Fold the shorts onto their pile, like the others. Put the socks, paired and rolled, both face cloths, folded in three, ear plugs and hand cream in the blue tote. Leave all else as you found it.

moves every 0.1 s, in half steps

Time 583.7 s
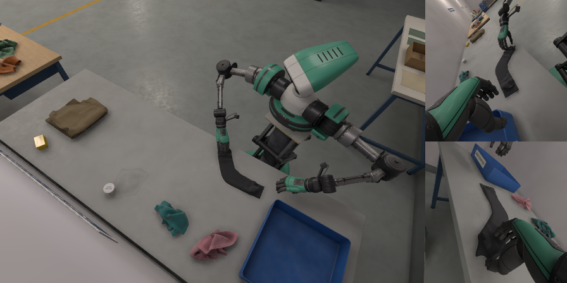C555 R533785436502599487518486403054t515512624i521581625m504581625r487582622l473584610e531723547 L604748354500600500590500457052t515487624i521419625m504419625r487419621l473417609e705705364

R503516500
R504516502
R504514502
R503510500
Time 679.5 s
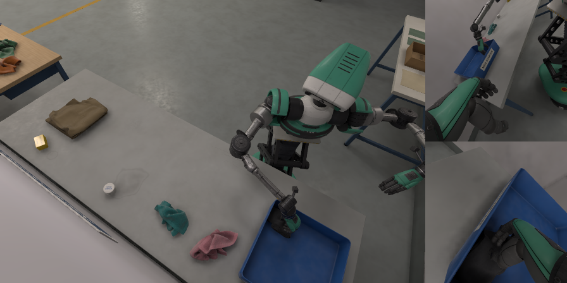C555 R605783325479597512582524448013t516534623i521562625m504562624r487559622l472560609e543716394 L733745361500600500595500530068t515495624i521412625m504412625r487412621l473411609e771714446

R479500512t500497501m500501501
R484500509m500500501r500499500l500499500
hold
hold
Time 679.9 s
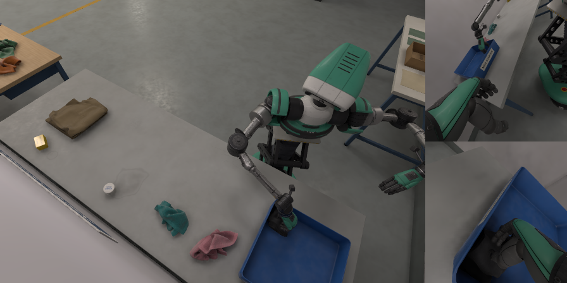C555 R602783326479597513582524448015t516532624i521562625m504562625r487558622l472560609e541716396 L733745361500600500595500530068t515495624i521412625m504412625r487412621l473411609e771714446

R500500500
Rr500499500
R500498500
R500488500t499498501m500501500r500502500l500502500
R500476500t499497501i500503501m500503500r500506500l500506500e499484498
R502466499t500496500i500504500m500504500r500509500l500508500
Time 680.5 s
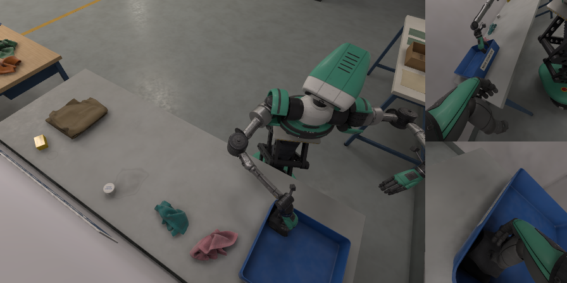C555 R602780326479597513582525448018t515530624i521563625m504563625r487560622l472562609e541715396 L733745361500600500595500530068t515495624i521412625m504412625r487412621l473411609e771714446

R503460497t500498500i500503500m500502500
R503454497t500497500i500503500m500503500r500505500l500505500
R505452496
R501448492500504500500t500496500i500504500m500504500r500504500l500504500
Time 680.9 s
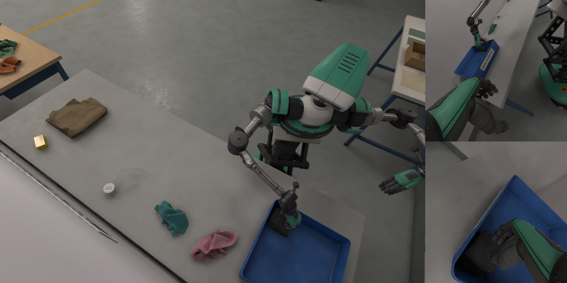C555 R602771325479597513582524448025t515527624i521567625m504567625r487568622l472569609e541711396 L733745361500600500595500530068t515495624i521412625m504412625r487412621l473411609e771714446

R498444486502510499500t500498500i500502500m500502500r500502500l500502500
R495440475503518500500t500495500i500505500m500505500r500505500l500505500
R493438470501524502500t500498500i500502500m500502500r500502500l500502500e514466488
R490438467501526502500t500494500i500505500m500505500r500505500l500506500
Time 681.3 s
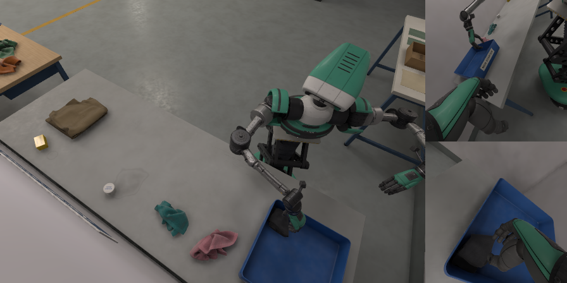C555 R602758320481597516575525439034t515523624i521571625m504572625r487572622l473574609e543706394 L733745361500600500595500530068t515495624i521412625m504412625r487412621l473411609e771714446

R490442467501526502500t500498500i500502500m500502500r500502500l500502500
R492454472501522502500t500494500i500506500m500506500r500506500l500506500
R493466480498518501500m500504500
R495480488498510501500
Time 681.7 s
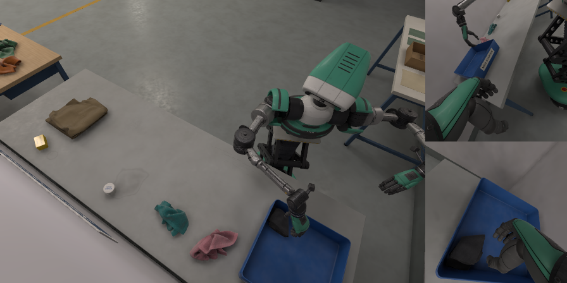C555 R600748314483597520563526427044t515518624i521577626m504577625r487577622l473580609e546701392 L733745361500600500595500530068t515495624i521412625m504412625r487412621l473411609e771714446

hold
hold
R498500501500500500500
hold
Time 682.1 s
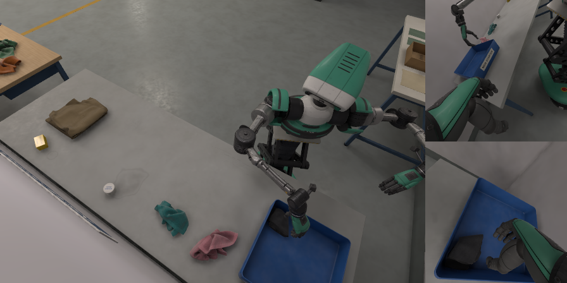C555 R599747314483597520562526426046t515516624i521578625m504578625r487578622l473580609e546701391 L733745361500600500595500530068t515495624i521412625m504412625r487412621l473411609e771714446

R500498500 L500498500
R501498502e499502498 Le500510497
Re497508497 L500498500e499520496
Re496516495 Le499526496
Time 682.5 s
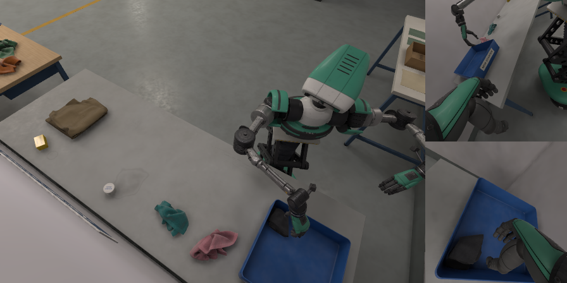C555 R600747314483597520562526426046t515516624i521578625m504578625r487579622l473580609e546702391 L733745361500600499595500530068t515495624i521412625m504412625r487412621l473411609e771716445

R500494500e495518494 L500496500e499528493
Re494524492 Le499536490
Re495526491 Le500540487
Re495526491 L500494500e498540486
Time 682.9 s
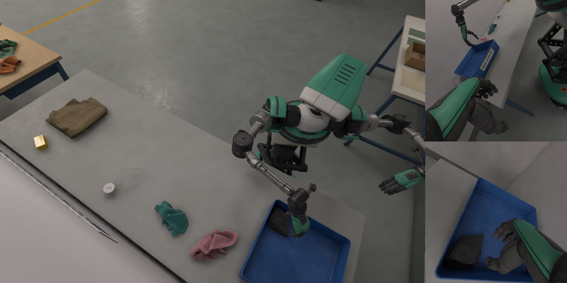C555 R600747314483597520562526426046t515516624i521578625m504578625r487579622l473580609e545706390 L733745361500600499595500530068t515495624i521412625m504412625r487412621l473411609e771723443

Re495528491 Le499542483
R498498504e497532490 Le500546482
Re497528490 Le500540482
Re498530488 L500500500e499538480
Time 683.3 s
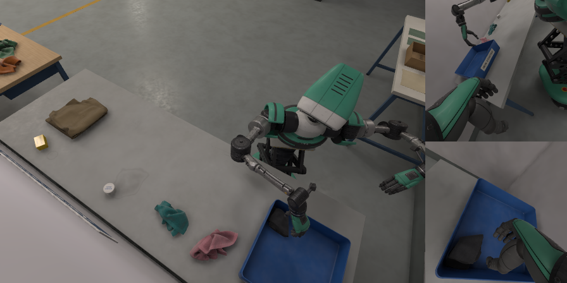C555 R599747314483597520562526426046t515516624i521578625m504578625r487579622l473580609e544713388 L733745361500600499595500530068t515495624i521412625m504412625r487412621l473411609e771732440

R500502500e500530487 Le499538480
R500498500e498524488 Le500532482
R501500502e500528487 Le499538477
R498502501e500530487 L498502501e499540474
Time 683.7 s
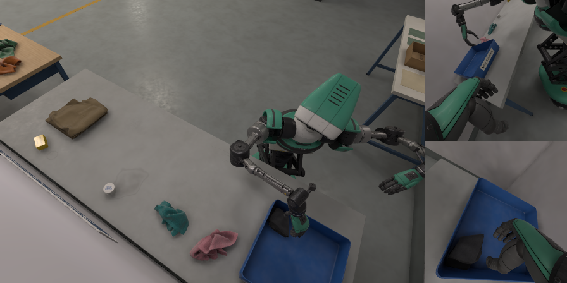C555 R600747314484597520562526426046t515516624i521578625m504578625r487579622l473580609e543719385 L733745361500600499595500530068t515495624i521412625m504412625r487412621l473411609e771740435

Re501520489 Le500528482
R500502500e501516492 L500502500e500518487
Re502510493 Le498512491
hold
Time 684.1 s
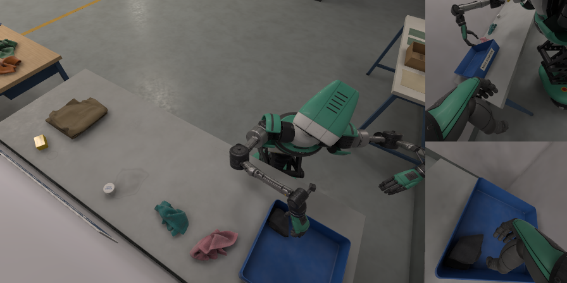C555 R600747314484597520562526426046t515516624i521578625m504578625r487579622l473580609e543723383 L733745361500600499595500530068t515495624i521412625m504412625r487412621l473411609e771745432

R500500503
hold
hold
hold
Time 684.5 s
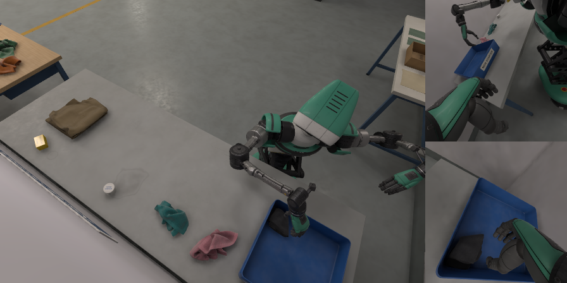C555 R600747314484597520562526426046t515516624i521578625m504578625r487579622l473580609e543723383 L733745361500600499595500530068t515495624i521412625m504412625r487412621l473411609e771745432

R483502496497504500500t500499500m500501500 L486500493
R464500494496508498500i500501500r500501500l500501500 L473498489
R447500493495512497500 L460496484
R437500490495514497500t500499500m500501500l500501500 L451496479500502500500
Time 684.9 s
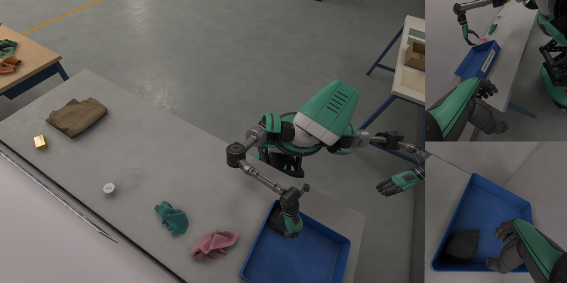C555 R591747313486597518557522421048t515516624i521579625m504579625r487579622l473581609e540724386 L727744358500600500595500530068t515495624i521412625m504412625r487412621l473411609e771743429

R429500487493516495500 L444496477
R422502485492518494500t500498500i500501500m500501500r500501500l500501500 L440496475500502500500
R417502486490520495500e467506533 L435494476500502500500
R415500486492520496500i500501500m500501500r500501500l500501500 L433494476500504500500
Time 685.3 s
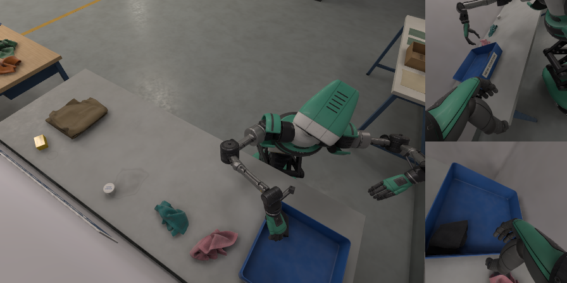C555 R574747309492599513546515413051t514514624i521579625m504580625r487580622l473582609e533726392 L714743353500600500596499528068t515495624i521412625m504412625r487412621l473411609e770739421

R415498486492518496500 L434494477
R415502486493518495500 L435494479500502503500
R412502485492518496500 L435494482
R411502484490518498500 L433492483498500504500
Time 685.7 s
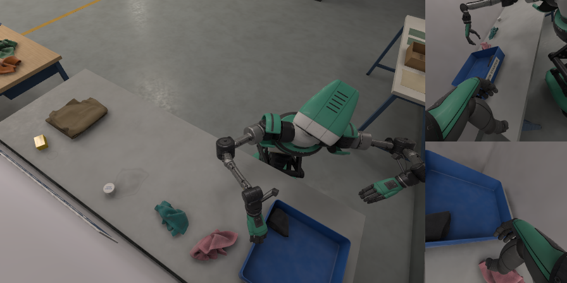C555 R555748306496600508535509407051t514514624i521580625m504580625r487580622l473583609e528729398 L699742348500600500596500526068t515495624i521412625m504412625r487412621l473411609e769734411

R405504483490518498500e484504521 L432490484498500504500
R398504481493520498500e489502517 L430490486498500504500e484478459
R395506481493520498500e493506511 L427490485497500505500
R398506481490518498500e494502508 L426488487497500505500
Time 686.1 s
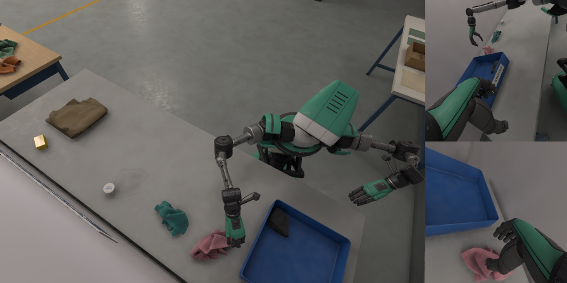C555 R533749302499600503521503402051t514514624i521580625m504580625r487580622l473583609e525730401 L684740345497600499596504527068t515495624i521412625m504412625r487412621l473411609e765729402

R402510483492516499500 L427490491498500507500
R409514482492516499500 L428492490
R425510479492516499500 L431490490498500507500
R436514483494514500500 L434492493498500507500
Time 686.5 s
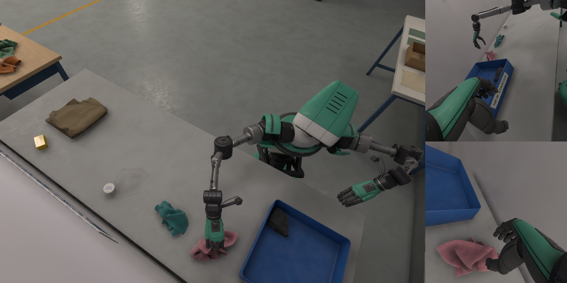C555 R515752298500600498509498400051t514514624i521580625m504580625r487580622l473583609e525731401 L668738343493600498596507527068t515495624i521412625m504412625r487412621l473411609e760725393

R450518484494510500500 L436490496498500507500
R459524485496510501500 L436492496498500507500
R460532484496510501500 L434494496498500507500e471480469
R463536484497510500500 L435492497498500507500e471478472
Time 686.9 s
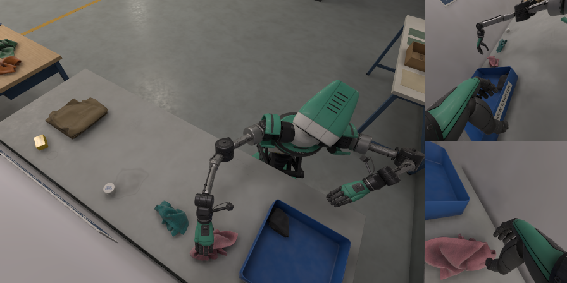C555 R505758295500600495502495400051t514514624i521580625m504580625r487580622l473583609e527732399 L653736342488599497596512526068t515495624i521412625m504412625r487412621l473411609e753721385

R470536486497508500500 L439492499496500508500e474484475
R477538488497506500500 L446496501496500508500e478488480
R481530490497506500500 L457494499498500507500
R488522495498504501500 L470496499
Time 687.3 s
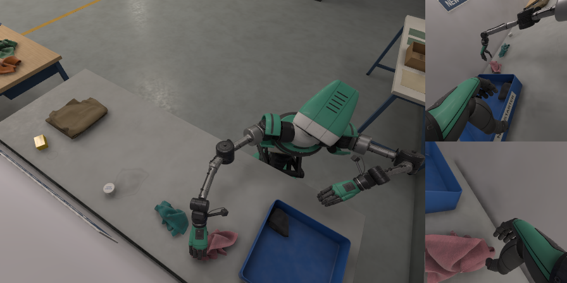C555 R500765292500600493497493400051t514514624i521580625m504580625r487580622l473583609e528734396 L643735341484599496595516526068t515495624i521412625m504412625r487412621l473411609e748718380

R493510498 L486498502500500503500
R500504500
hold
hold
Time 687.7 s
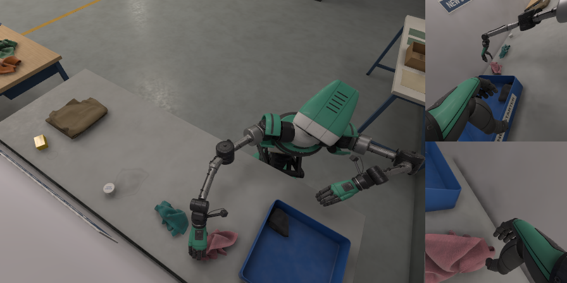C555 R500766292499600493497493400051t514514624i521580625m504580625r487580622l473583609e528735396 L642735342483598496595517526068t515495624i521412625m504412625r487412621l473411609e747718380

R492502499502510499500t501501500r500499500l500498500
R483504501504520499500t501505500i500497500m500498500r500497500l500497500
R480508501504526499500t500503500i500498500l500499500
R479514500504530499500t500503500r500496500l500497500
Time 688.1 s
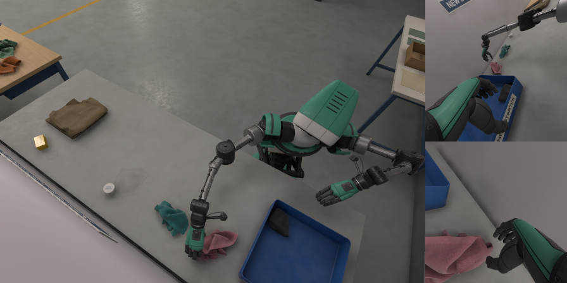C555 R497768292499600496482496402046t515517624i521578625m504579625r487578622l473581609e528735396 L642735342483598496595517526068t515495624i521412625m504412625r487412621l473411609e747718380

R477518501504530499500t500507499i500496499m500497499l500497500
R479520500503526500500t500504500i500495500m500495500r500496500l500496500
R483524501503520500500i500498500m500499500l500497500
R490526501503514500500i500499500m500499500l500499500
